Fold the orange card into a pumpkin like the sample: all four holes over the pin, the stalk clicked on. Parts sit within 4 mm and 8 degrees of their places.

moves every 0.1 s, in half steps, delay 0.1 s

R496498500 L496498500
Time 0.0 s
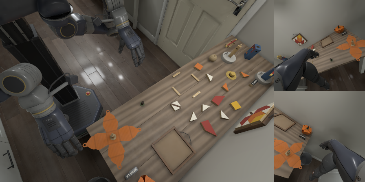C562 R454629274500600500552500415096t515488623i521606624m504606625r487607622l472604602e369598267 L500630364500599489429507570096t515512623i521394624m504394625r487393622l472396602e475643433

B498503501
B492511503
R498498504 B484522506
B476533509
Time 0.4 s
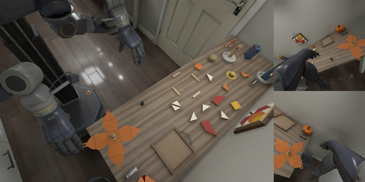C562 R455630277500600501552501415096t515488623i521606624m504606625r487607622l472604602e371598269 L501630367500599490429507570096t515512623i521394624m504394625r487393622l472396602e475643436

B471541511
B467547512
B465549513
B465549514
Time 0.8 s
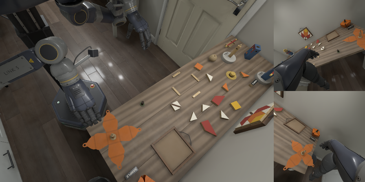C562 R468629303500600500555500417096t515488623i521606624m504606625r487607622l472604602e383598288 L511630394500599489426507567096t515512623i521394624m504394625r487393622l472396602e481643458

B467546513
B470541511
L496498498 B476533509
B483524507
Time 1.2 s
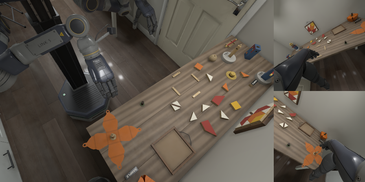C562 R480629329500600500558500419096t515488623i521606624m504606625r487607622l472604602e395598312 L520630422500599489424507564096t515512623i521394624m504394625r487393622l472396602e488643486

B491513504
hold
hold
hold
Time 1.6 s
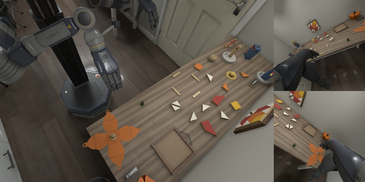C562 R483629335500600500559500419096t515488623i521606624m504606625r487607622l472604602e399598320 L522630428501599489423507563096t515512623i521394624m504394625r487393622l472396602e490643495

hold
hold
hold
hold
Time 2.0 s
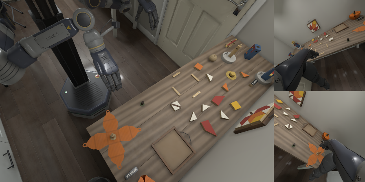C562 R483629335500600500559500419096t515488623i521606624m504606625r487607622l472604602e400598320 L522630428500599489423507563096t515512623i521394624m504394625r487393622l472396602e490643495

R496500496
hold
hold
Rm500499500
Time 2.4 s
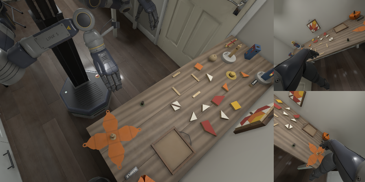C562 R483629335500600500559500419096t515488623i521606624m504606625r487607622l472604602e400598320 L522630428501599489423507563096t515512623i521394624m504394625r487393622l472396602e490643495

Ri498500500m500488501r500494501l500499500
Ri496500500m500457488r500467498l502482507
Ri495500500m502442464r502438474l505451500
Rm502456455r502445453l507438474
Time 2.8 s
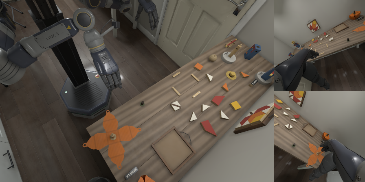C562 R483629335500600500559500419088t515488623i518605624m504576621r487585622l473594607e400598320 L522630428501599489423507563096t515512623i521394624m504394625r487393622l472396602e490643495

Ri498500500m502480465r503469452l505456455
Rl503484459
Rm500498493l500499479
Rm500500495
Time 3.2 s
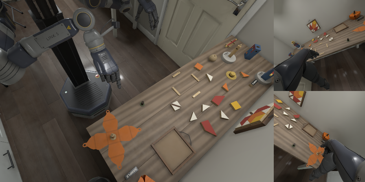C562 R483629335500600500559500419072t515488623i516605624m506544578r490540571l478539564e400598320 L522630428501599489423507563096t515512623i521394624m504394625r487393622l472396602e490643495

Rr501500498l501500498 Lt504498501i500498499
Rr501500498 Lt531479502i501490496m500493499r500498499
Rr500500498 Lt555449491i503474485m500482496r499488496l498496498
Rr500500498 Lt555422471i505467477m500468489r497480491l494491493
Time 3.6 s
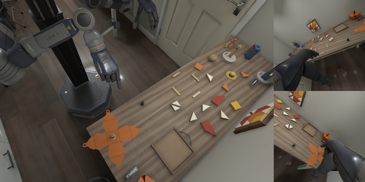C562 R483629335500600500559500419072t515488623i516605624m506544574r490539569l479539560e400598320 L522630428501599489423507563096t534502625i521390623m504390625r487392621l472396602e490643495

Lt520412454i505472477m500463480r496468480l490485487
Lt490432460i503482483m500476485r496476482l490485485
Rr500501499 Lt480462477i501492491m501489491
Lt489488493i499499499m500496496r499499499l497496496
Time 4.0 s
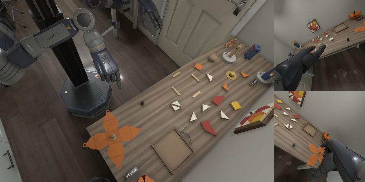C562 R483629335500600500559500419072t515488623i516605624m506544574r490539567l479539560e400598320 L522630428501599489423507563036t569406580i526359600m504352607r483359602l462382591e490643495

Lt494502504i494520517m500515511r500508508l499498498
Lt493517511i491552528m499563519r502540520l502517511
Lt484531511i492578523m501598491r505584504l509558512
Lt472542503i496568509m502585456r507590462l515578485
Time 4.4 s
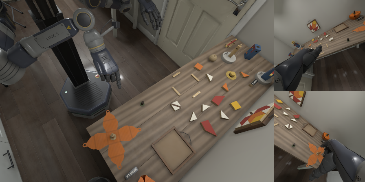C562 R483629335500600500559500419072t515488623i516605624m506544574r490540566l479539560e400598320 L522630428501599489423507563003t556410586i519392623m503391625r484384617l462390597e490643495

Lt469539493m502543451r505556448l513559459
Lt478527492r503517462l510524460
Lt490512496i500504499
Lt496505498i500501500r500501495l501500494
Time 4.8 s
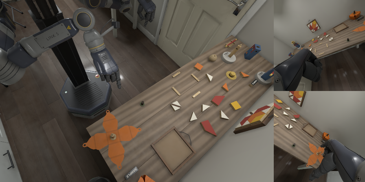C562 R483629335500600500559500419072t515488623i516605624m506544574r490540566l479539560e400598320 L522630428501599489423507563000t524452581i516446626m506457575r490460570l477462563e490643495

R490504497496496494500t500507502i500493502 L501498480496500502500i501505499
R473514487489486485500t500512501i500489501 L511500439490502509500t498502499
R459522476487480477500t500511501i500488501 L517500409489504513500
R452526473484478473500t500511500i500488500 L514502395489504513500
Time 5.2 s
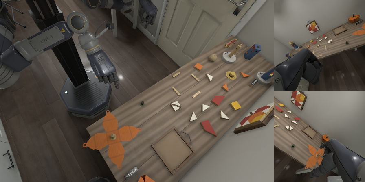C562 R480631333507600495564491424058t515497625i516596626m506544574r490540566l479539560e395600317 L524630419496599485423507564000t521456580i517451625m506457575r490460566l478462560e493643492

R450528473484478473500t500510500i500488500e400542466 L508504395489502513500e547490443
R448528473485478475500t500512500i500488500e390546474 L504506398489500513500e541490446
R444530473485478475500t500511500i500488500e381556485 L500508400489500513500e537494442
R442534469483478475500t500510500i500489500e370564497 L494510398491500513500e534496436
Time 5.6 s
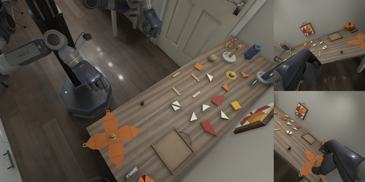C562 R470638326529595486572469438038t515509625i516581625m506544574r490540566l479539560e373610309 L526631396485596477424503565000t521456580i517452625m506457575r490460566l478462560e504640479

R442536465484478473500t500510500i500495500e363570516 L488512397491500511500e528498432
R442536465484476473500t500501500i500497500 L484514397493500510500e524500433
R442534467485476475500t501516497i502481496m500500498r500500498l500501498 L478516399493500510500e520500433
R444532467484478473500t500503500i499498500m500500501r500500499l500500499 L474518401492500508500
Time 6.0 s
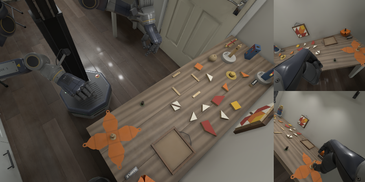C562 R459645319550585481573448456026t515518625i516574625m506544574r490540566l479539560e343624312 L523635373476593472424500565000t521456580i517452625m506457575r490460566l478462560e511640465

R448530469484478473500t501517496i501485496m500500499r500500498l500500499 L471518404494500508500
R450530473482478473500t499495501i498509502m500500501r500500501l500500501 L467520406494500508500
R454528473482478473500i499507501 L463520406494498506500
R458526474484476473500m500500501 L457522408494498506500e498502432
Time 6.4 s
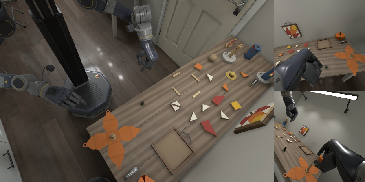C562 R448652312568570481566429476012t515527623i516566625m506544573r490540565l479539559e319637328 L516639351470590469424497565000t521456580i517452625m506457575r490460566l478462560e513640449

R467522482489480479500 L453522411492500506500e497500438
R482510493493490490500 L451522413492502504500
L447522415494502504500
L443520417492502504500
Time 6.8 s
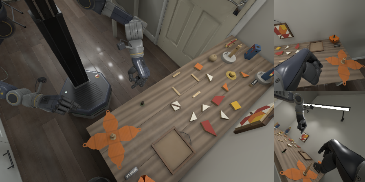C562 R443655308578560484559420488022t515521624i515572625m506544574r490540566l479539560e313642337 L505644330466587465425496566000t521456580i517452625m506457575r490460566l478462560e513640435

L437520421492502502500e481502439
L434518424492502502500e479500441
L432516426490502503500e475502441
L428516428490504503500e471504444
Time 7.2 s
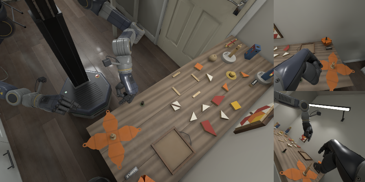C562 R443655308578560484559420488022t515521624i515572625m506544574r490540566l479539560e313641337 L491648312462584462426498567000t521456580i517452625m506457575r490460566l478462560e508641420

L441512445492504502500e475504455
L471504476
L494500496498500500500
hold
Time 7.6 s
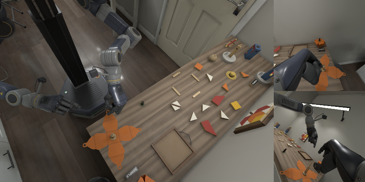C562 R443655308578560484559420488022t515521624i515572625m506544574r490540566l479539560e313641336 L481651302461582459428500569000t521456580i517452625m506457575r490460566l478462560e503641411

hold
hold
L500498504
R500498504 L500496506
hold
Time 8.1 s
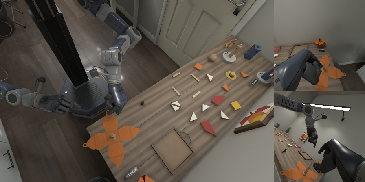C562 R443655308578560484559420488022t515521624i515572625m506544574r490540566l479539560e313641336 L481651302461582459428500569000t521456580i517452625m506457575r490460566l478462560e503641411

hold
hold
hold
R500506502 L500504502
R500516502e502520500 L500516502e500516500
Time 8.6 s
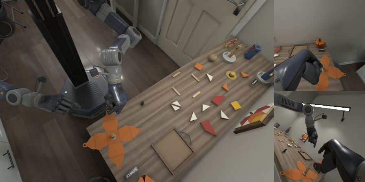C562 R443655308578560484559420488022t515521624i515572625m506544574r490540566l479539560e313641337 L481650302461582459428500569000t521456580i517452625m506457575r490460566l478462560e504641411

R498530502e502534500 L500530502e500532500
R498540502e502542500 L500542502e500542500
R500548502e502546502 L500548502e498546502
R500548502e504546500 L500548504e498546502
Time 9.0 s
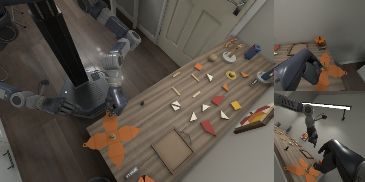C562 R443663309578560484559420488022t515521624i515572625m506544574r490540566l479539560e313648337 L482658302461582459428500569000t521456580i517452625m506457575r490460566l478462560e503647412

R500542502e502542498 L500542504e500542500
R500538502e502540498 L498538502e500540498
R500538502e502540498 L498538502e500540498
R500538502e502540498 L500538502e500540498
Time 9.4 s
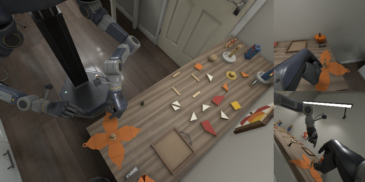C562 R443673308578560484559420488022t515521624i515572625m506544574r490540566l479539560e313658337 L481668302461582459428500569000t521456580i517452625m506457575r490460566l478462560e503657412

R500538502e502540498 L500538502e500540498
R500538504e502540498 L500538502e500540500
R500538504e502538498 L500538502e500540500
R498536502e502538498 L500536502e500540500
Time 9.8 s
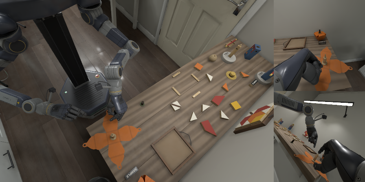C562 R443682309578560484559420488022t515521624i515572625m506544574r490540566l479539560e313667337 L482677302461582459428500569000t521456580i517452625m506457575r490460566l478462560e503666412

R498538502e502540498 L500538502e500540500
R500538502e502540498 L498538502e500540498
R500530502e502534494 L500530502e502536498
R500518502e500522494 L500518502e502524496
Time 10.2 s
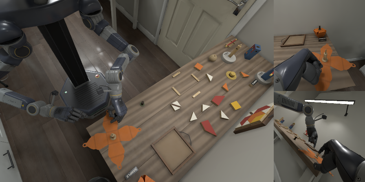C562 R443690309578560484559420488022t515521624i515572625m506544574r490540566l479539560e313676337 L481686302461582459428500569000t521456580i517452625m506457575r490460566l478462560e503675412

hold
hold
hold
hold
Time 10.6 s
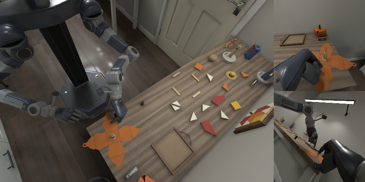C562 R443692309578560484559420488022t515521624i515572625m506544574r490540566l479539560e313678337 L482687302461582459428500569000t521456580i517452625m506457575r490460566l478462560e504678411

L516520497
L531540490
L530540490
L520530495
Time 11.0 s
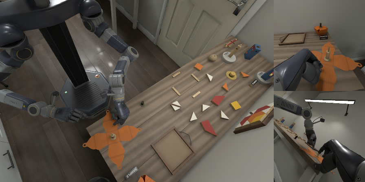C562 R443692309578560484559420488022t515521624i515572625m506544574r490540566l479539560e313678337 L486693301460582459428500569000t521456580i517452625m506457575r490460566l478462560e503680412

L508522500
L500516502
L494508508
L489502515
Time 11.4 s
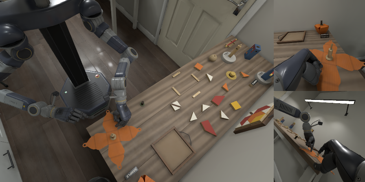C562 R443692309578560484559420488022t515521624i515572625m506544574r490540566l479539560e313678337 L487697300461582459428500569000t521456580i517452625m506457575r490460566l478462560e502682413

L483500521
L479500523i500501500e503508514
L478500527e505508516
L476500529e501510516
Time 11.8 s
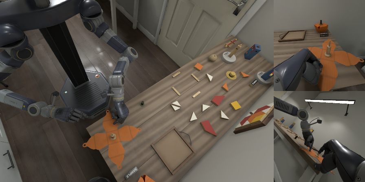C562 R443692309578560484559420488022t515521624i515572625m506544574r490540566l479539560e313678337 L484697304461582458428500569000t521456580i517452625m506457575r490460566l478462560e502684416

L474500532
L474500530
L483498519
Li499499500
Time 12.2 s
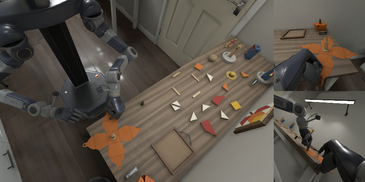C562 R443692309578560484559420488022t515521624i515572625m506544574r490540566l479539560e313678337 L478697311461582458428500569000t521456580i518453624m506457575r490460566l478462560e502687419

hold
hold
L500490502i500498501
L502482498i500498501
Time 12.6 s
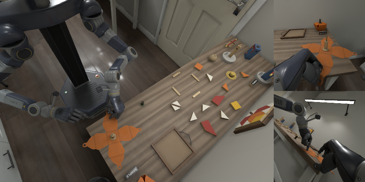C562 R443692309578560484559420488022t515521624i515572625m506544574r490540566l479539560e313678337 L478697311461582459428500569000t521456580i518454624m506457575r490460566l478462560e502687420

L517486481
L536498462
L543504453e505476474
L542504458
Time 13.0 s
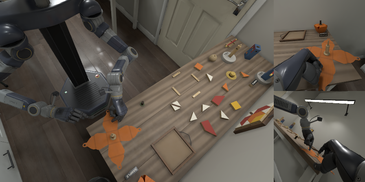C562 R443692309578560484559420488022t515521624i515572625m506544574r490540566l479539560e313678337 L483696305460582459428500569000t521456580i518452624m506457575r490460566l478462560e502684416

L525508475
L506514494
L494512508
L487506517
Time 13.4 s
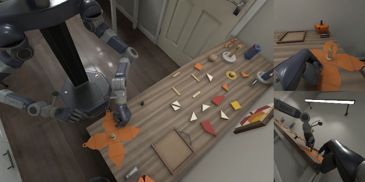C562 R443692309578560484559420488022t515521624i515572625m506544574r490540566l479539560e313678337 L488697300460582458428500569000t521456580i518452625m506457575r490460566l478462560e502682413

L481506521
L479506525i499500500
L478506529
L474506532
